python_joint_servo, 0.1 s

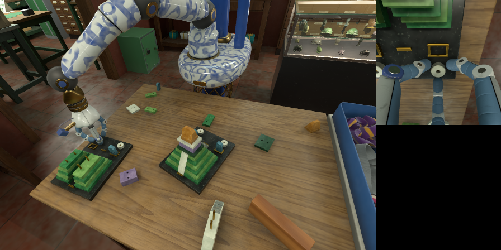R joints 11 67 -28 64 33 56 78, 607 -249 830, 2 1 -100, -50 -87 -2, 30, tips 0 -22 146, 20 12 146, -21 11 145. Torso joints 571. Base. Camera 896 278 1318, -65 -31 -69, -37 93 -7
arm.servo_j([0.189, 1.166, -0.490, 1.113, 0.576, 0.976, 1.358])
arm.gripper.move(0.030)
arm.move_thumb(0.000, -0.022, 0.146)
arm.move_index(0.020, 0.012, 0.146)
arm.move_middle(-0.021, 0.011, 0.145)
torso.move(0.571)
base.move(0.000, 0.000, 0.000)

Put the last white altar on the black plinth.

arm.servo_j([0.177, 1.137, -0.494, 1.143, 0.572, 0.976, 1.357])
arm.gripper.move(0.048)
arm.move_thumb(0.000, -0.032, 0.146)
arm.move_index(0.029, 0.017, 0.146)
arm.move_middle(-0.032, 0.018, 0.146)
